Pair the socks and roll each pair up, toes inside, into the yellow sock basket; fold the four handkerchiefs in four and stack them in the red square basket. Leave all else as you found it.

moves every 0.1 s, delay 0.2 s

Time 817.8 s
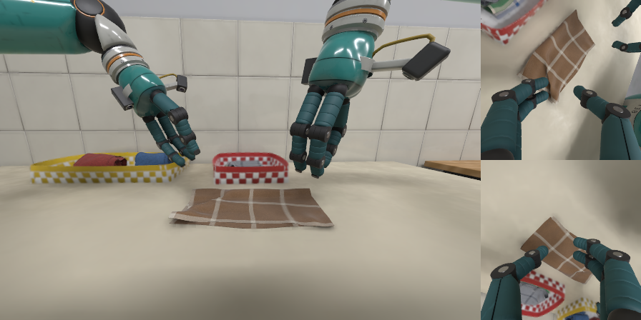C512 R526511305489599509427499432037t500472645i512527647m488526647e606461293 L475511318554584493553459426038t500528646i512473647m488473647e383475281 E497512

R494501501501509500500t500499500i500501500m500501499 L509501507497492507500t500501500i500499500m500499500
R494501500501509500500i500501500 L508500507497492507500i500499500m500499500
R493501500500509500500t500499500i500502500m500501500 L508500507497492507500t500501500i500498500m500498500
R493500500500508500500t500499500m500501500 L508501507497492507500i500499500
R493500501500508500500t500499500m500501500 L509502507497492507500t500501500i500499500
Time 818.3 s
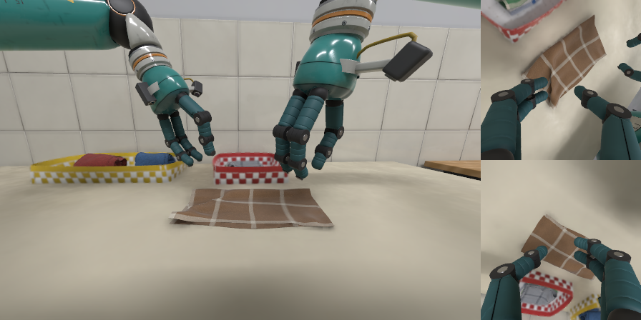C512 R522511305491599512417499444040t500471645i512528647m488528646e602461296 L479511322544590496569463438040t500529646i512472647m488472647e391472288 E497512

R493501500501509500500t500499500m500501500 L509501506497492507500
R493501500501509500500t500499500i500501500 L509501507497492507500t500501500i500499500m500499500
R494501500500509500500t500499500m500501500 L508501507497492507500t500501500
R493501501500509500500t500499500i500501500m500501500 L508501507497492507500t500502500i500498500m500499500
R493501500501508500500t500499500 L509501507497492507500t500501500i500499500
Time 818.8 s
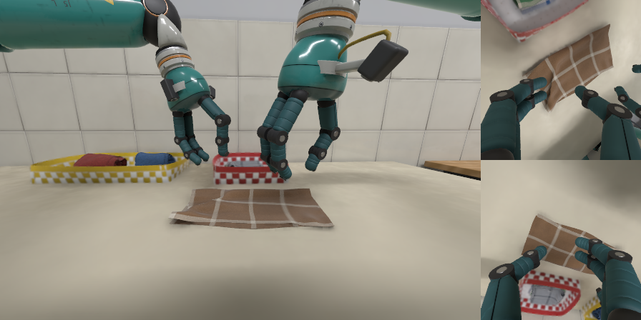C512 R519512305493599514409500458042t500470645i512529647m488529646e597461299 L484512326533594496582469451042t500530646i512471647m488471647e400469294 E497512

R493500500501508500500t500499500i500501500m500502500 L509501507497492507500t500501500i500499500m500499500
R493501500500509500500t500499500 L508501507497492507500i500499500
R493501500500509500500t500498500i500501500 L508501507497492507500t500501500m500499500
R494501500501509500500t500499500i500501500 L509501507497492507500i500499500m500499500
R494501500501509500500t500499500i500502500m500501500 L509501507497492507500t500502500i500499500m500498500
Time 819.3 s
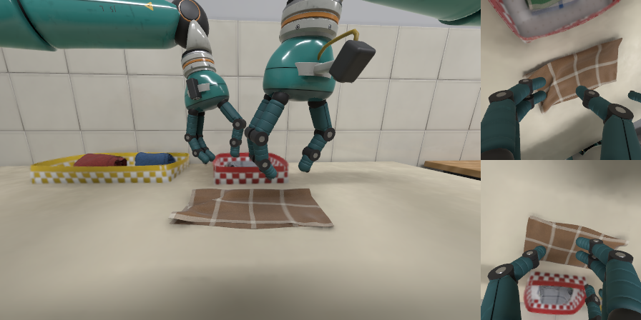C512 R515512306496599515403500474045t500469645i512530647m488531646e592461302 L488513330521598494591478466045t500531646i512470647m488470647e411466299 E497512

R493501500500508500500t500499500 L508501507497492507500i500499500
R493500501500508500500m500501500 L508501507497492507500i500498500
R493501501501509500500t500499500m500501500e491498504 L508502506497492507500
R494502501501509500500t500499500i500501500m500501500e492497503 L508502505497492507500t500501500m500499500
R494502500500509500500m500501500 L508502505497492507500
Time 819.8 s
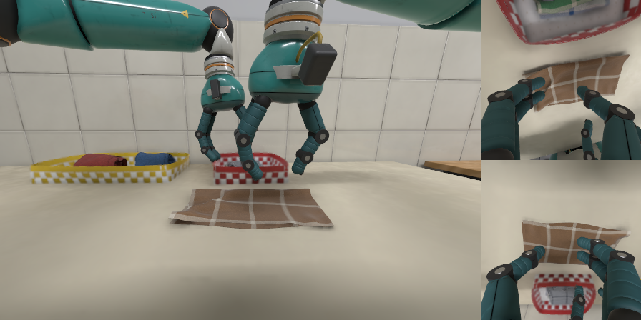C512 R512512306499599516401500490048t500467645i512532647m488532646e586461304 L492513334510599490598489481048t500533646i512468647m488468647e423463303 E497512

R493502501500508500500 L508502505498492506500
R493506502500505500500 L508507503499495504500
R492508503 L509508501
R491510504499500500500 L509510498501500500500
R491511504 L508512496502500500500
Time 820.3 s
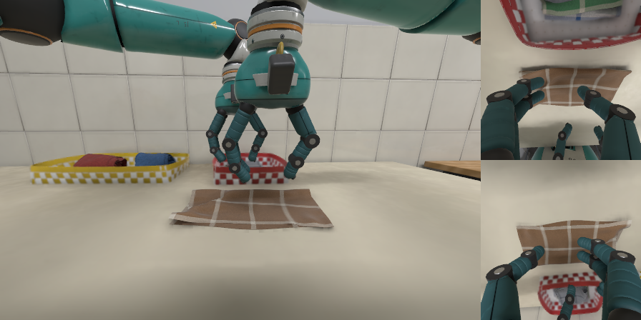C512 R508514306501599517400500504049t500466645i512533647m488533646e581461306 L496515336500599486600499495050t500534646i512467647m488467647e434463304 E497512

R492511505499500501500 L508512495
R493512505499500501500 L508512495501500500500
R493512505498500500500 L508511495501500500500
R492511504 L508511495
R495507503
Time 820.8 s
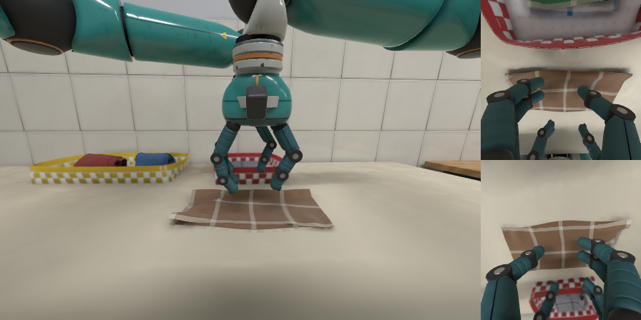C512 R504520309501599515400500505049t500466645i512533647m488533646e578466307 L501521334500599488600500495050t500534646i512467647m488467647e437465304 E497512

L501502499
hold
hold
R500500500 L500501500
R500502500 L500503500
R500505500500499500500 L500505500
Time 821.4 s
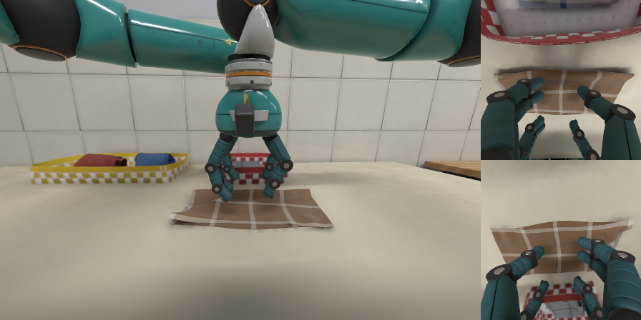C512 R502523310501599514400500504049t500466645i512533647m488533646e576468308 L503524333500599488600500495050t500534646i512467647m488467647e438467304 E497512

R500506499 L500506500500499500500
R500506499 L500506499
R501506500 L500505499
R501506500 L500505500
R500505500500499500500 L500506500
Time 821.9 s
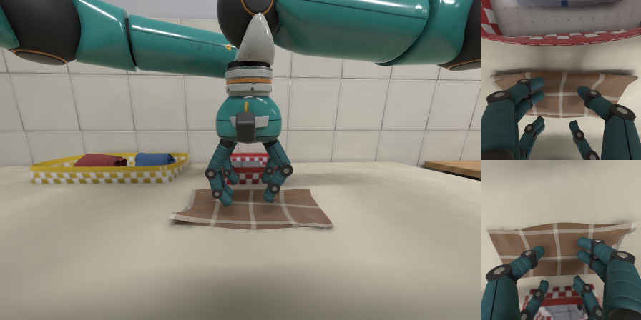C512 R502525310501599514400500504049t500466645i512533647m488533646e576469308 L503527333500599488600500496050t500534646i512467647m488467647e437468304 E497512

R500506500 L500506499500499500500
R500506500 L500506499
R501506499 L500506500
R500506500501499500500 L500506500
R500506500 L500506500500499500500
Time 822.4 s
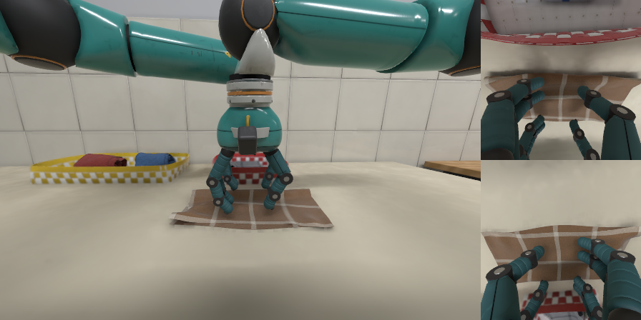C512 R502529310501599513400500503049t500466645i512533647m488533646e576471308 L503530332500599488600500497050t500534646i512467647m488467647e437470304 E497512

R500505500 L500505500
R501504500 L500504500
R500503500 L500503500
R500503500 L500503500
R500504500 L500504500
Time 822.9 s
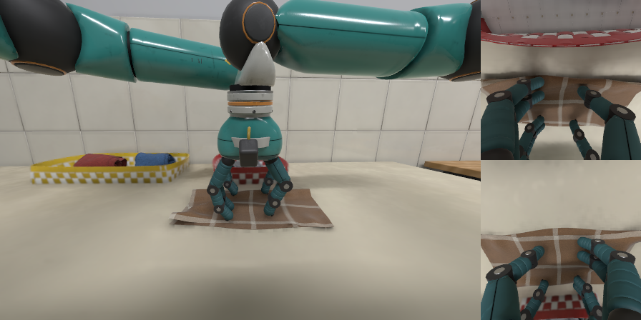C512 R502531310501599514400500502049t500466645i512533647m488533646e576472307 L503532332500599488600500497050t500534646i512467647m488467647e437471304 E497512

R500500500 L500500500
hold
hold
hold
hold
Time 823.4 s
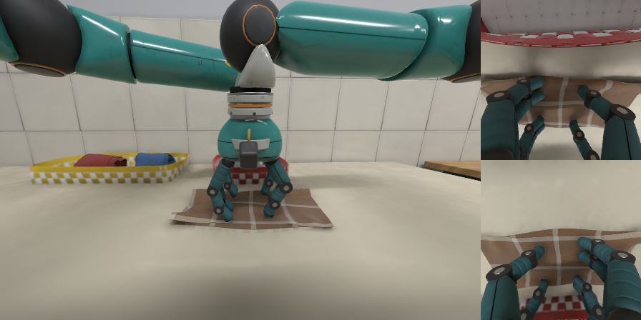C512 R502532310500599514400500502049t500466645i512533646m488533646e576473307 L503533332500599488600500497050t500534646i512467647m488467647e437472304 E497512

hold
Ri500501500
R500501500 L500501500
R500502500 L500502500
R500503500 L500503499
L500504499
R501503500
Ri500502501 L500504500
hold
R500504500
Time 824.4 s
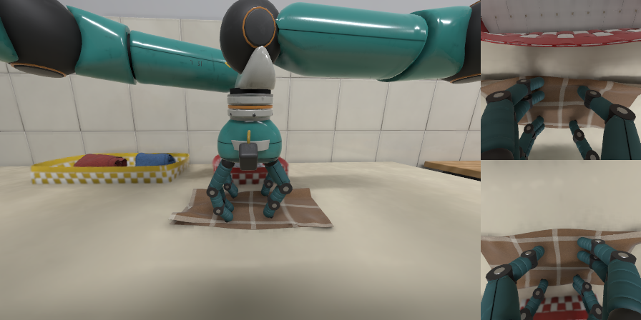C512 R502532310500599514400500502049t500466645i512532646m488533646e576473307 L503533332500599489600500497050t500534646i512467646m488467647e437472304 E497512

Li500499501
R501503500t500501500i500501502m500499500 L500503500t500499500i500500501m500501500
Rt500505500i500496501m500495500 Lt500495500i500504501m500505500
Rt500504500i500498501m500497500
Rt500508498i500493499m500494499 Lt500497499i500503500m500503499
Rt500513497i500489498m500490498 Lt500492498i500508499m500506499
Rt500513497i500488498m500490498 Lt500487497i500511498m500510498
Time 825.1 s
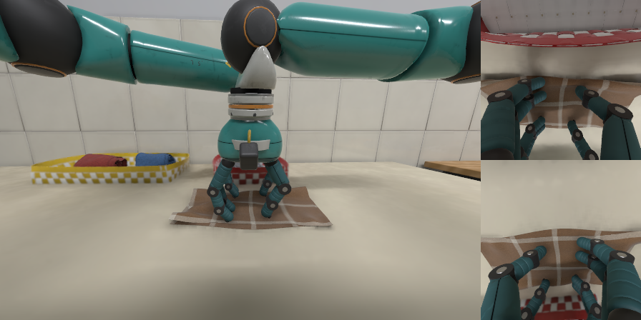C512 R502532310500599514400499502044t500470645i512531646m488530646e577473307 L503533332500599489600500498043t500530646i512469647m488471647e437472304 E497512

Rt500498501i500501501m500501501
Rt500496502i500503502m500503501 Lt500490498i500509499m500509498
Rt500499502i500501502m500500501 Lt500492498i500508499m500507498
R500503500t500508499i500497501m500494499 L500503500t500495499i500506500m500505499
Rt500513496i500493499m500490498 L500503500t500499501i500502501m500502501
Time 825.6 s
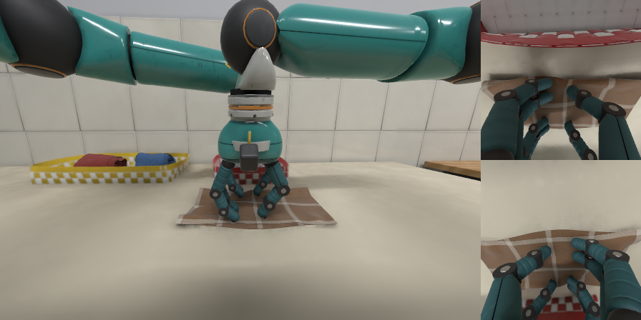C512 R502532310500599514400500502031t500476645i512523645m488525646e576473307 L503534332500599489600500497018t500516642i512481644m488482644e437472304 E497512

Rm500491498 Lt500502502m500500502
Rt500504499i500496500m500495499 Lt500503502i500498502m500499502
R501503501t500489504i500506503m500507502 L500503500
Ri500508503 Lt500502501
R500500500500500500500i500509504m500507502 L500500500i500498502
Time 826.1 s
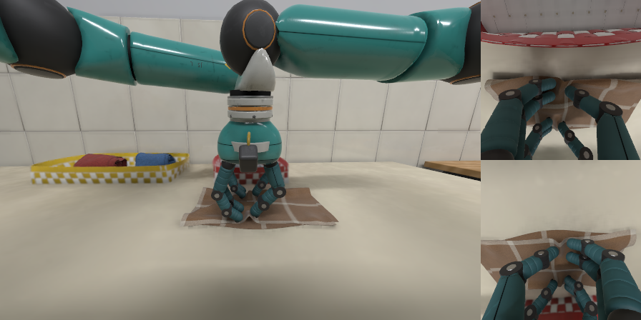C512 R502532310500599514400500502011t500488642i512517644m488515644e576473307 L503534332500599489600500497013t500515643i512485644m488484646e437472304 E497512

Rt500495501i500510504
Rt500497500i500509503
Rt500499500i500509503
Li500499501
hold
R500500500i500508502 L500499500t500501501i500498501
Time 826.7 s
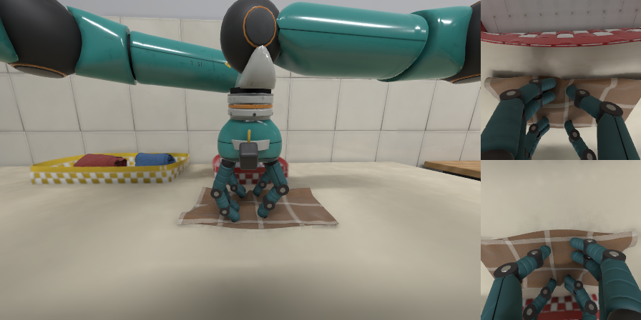C512 R502532310500599514400500502029t500476646i512522647m488523647e576473307 L503534332500599489600500497015t500516644i512485645m488484646e437472304 E497512

R500497500t500499500i500510502m500502500 L500496500t500503501i500497501m500498500
R501497500t500498500i500510501 L500495501t500506501i500494501m500495501
R502497500i500503500 L501497500500499501500t500503501i500497501m500497501
R503498500500499501500t500496500i500499499m500504500 L503498500499499501500t500508500i500492500m500492500
R504499500t500498500i500495498m500502500 L504499500499499502500t500502500i500498500m500498500
R505499500500499502500t500495500i500499499m500505500 L503499500499498502500t500509500i500492500m500491500
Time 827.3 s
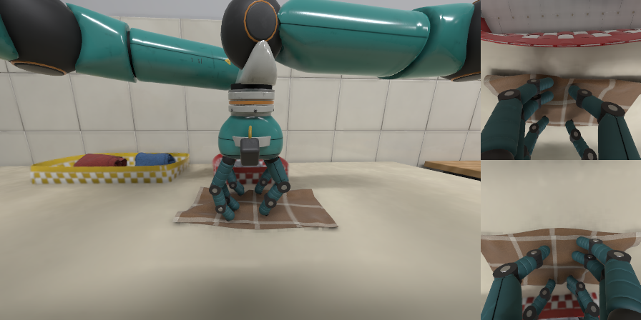C512 R502531310500599514400500502036t500475646i512532648m488524647e577472307 L503532332500599488600500498023t500521645i512480646m488481647e438471304 E497512

R505499500500499502500t500498500i500499499m500502500 L502499500499498502500t500502500i500498500m500498500
R504499500500499501500t500494500i500505500m500506500 L502499500499498501500t500509500i500490500m500490500
R503499500500499501500 L503499500499499501500t500507500
R502499500
hold
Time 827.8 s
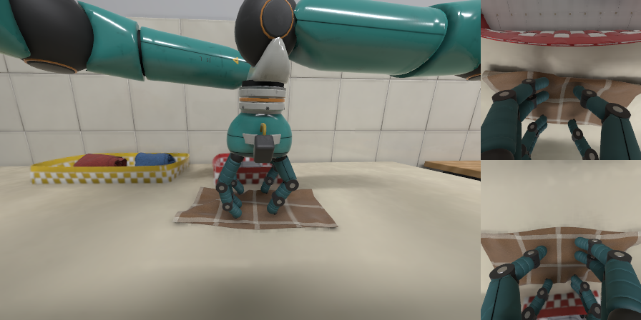C512 R505530310497599514400497500042t500470646i512529647m488529647e581472306 L504532332497599486600503501038t500528646i512473647m488473647e441471304 E497512

hold
hold
L500501500
R499501500500502500500 L500502500500502501500
R498503500500503501500 L500503500500503501500
R498504500 L500503500
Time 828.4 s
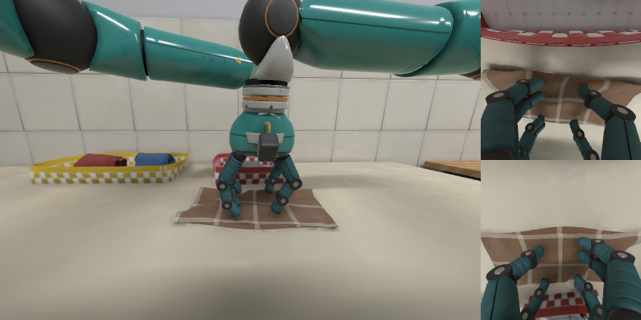C512 R505530310496599514400496499049t500466646i512533647m488533647e582472306 L505531332497599486600504501050t500534646i512467647m488467647e442471304 E497512

R499503500 L500503500
R500503500 L500503500
R500504500 L500504500
R500504500 L500504500
R500500500 L500500500
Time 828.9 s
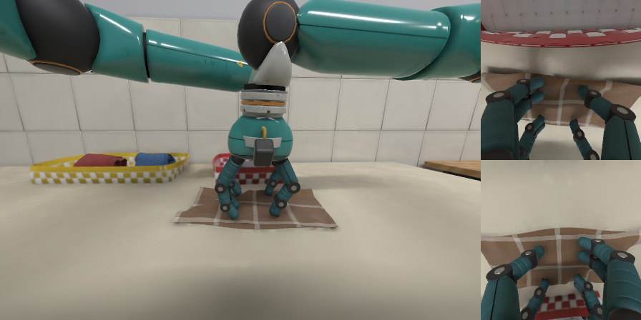C512 R504531310496599515400496502050t500466646i512533647m488533647e581473306 L505533332495599486600505499050t500534646i512467647m488467647e443471304 E497512

hold
hold
hold
Lt500501500
hold
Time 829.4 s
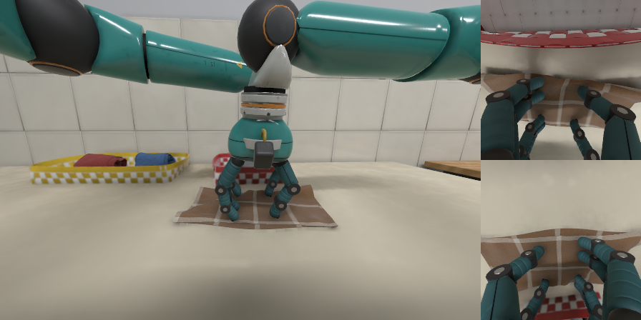C512 R504532310496599514400496502050t500466646i512533647m488533647e581473306 L505533332495599486600504499050t500534645i512467647m488467647e443472304 E497512

hold
R500501500 L500501500
R500502500 L500502500
R500503501 L500504499
R500504501
L499504500
hold
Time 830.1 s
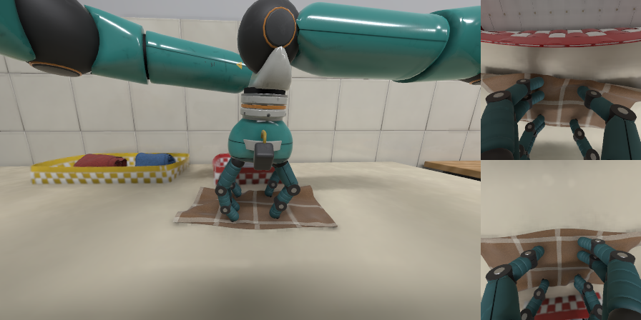C512 R504532310496599515400496502050t500466645i512533647m488533647e581474306 L505533332496599486600504499050t500534645i512467647m488467647e443472304 E497512

hold
Lt500501501
R500503500 L500504500
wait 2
Lt500502501
R500503501500500499500i500500499
L499504500499500500500
R500503501500500499500 Lt500503501
hold
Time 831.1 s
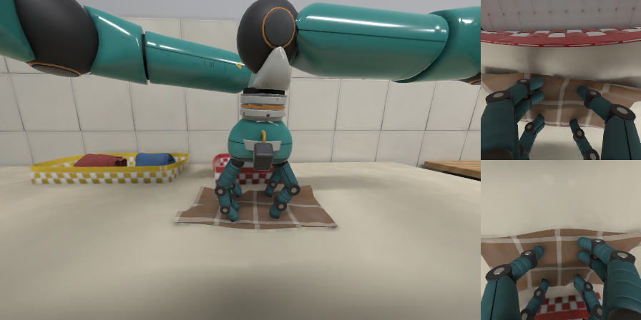C512 R504532310497599515400496502050t500466645i512533646m488533647e581474306 L505533332496599486600504499050t500533645i512467646m488467647e442472304 E497512

R500504500i500500501 L500505499
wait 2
L499504500
hold
Ri500501501
hold
Li500500501
hold
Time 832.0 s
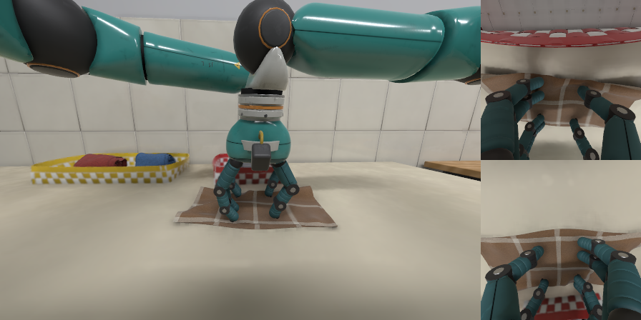C512 R504532310497599515400497502050t500465645i512533646m488533647e580474306 L505533332497599485600503499050t500534646i512467647m488467647e442472305 E497512

R501504501500500499500i500501501 L500504500500500500500t500502500
R500504501500500498500 Lt500502500
hold
Ri500502502
hold
Ri500503502 Lt500501500
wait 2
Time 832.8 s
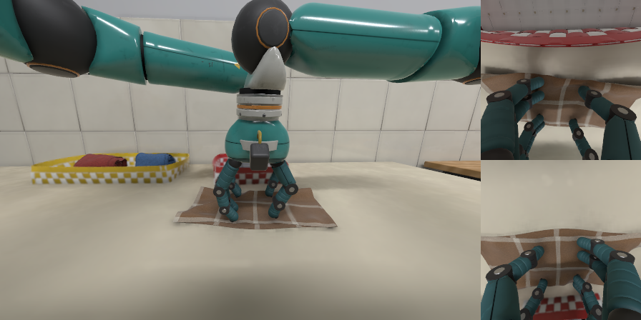C512 R504532310498599515400497501049t500466646i512532647m488533647e580474307 L505533332497599486600503499051t500535646i512467647m488467647e442472305 E497512

Ri500501501 Lt500497500i500503500m500503500
R502504500t500506499i500496499m500496499 Lt500495499i500504499m500504499
Rt500511498i500492499m500492499 Lt500490498i500508499m500508499
R501503501t500514497i500489498m500489498 Lt500486497i500511498m500510498
R501503501t500512497i500489498m500490498 Lt500488497i500511498m500509498
Rt500509498i500490499m500491499 Lt500490498i500510499m500509499
R501503500t500507499i500492500m500493499 L500503500t500493499i500508499m500507499
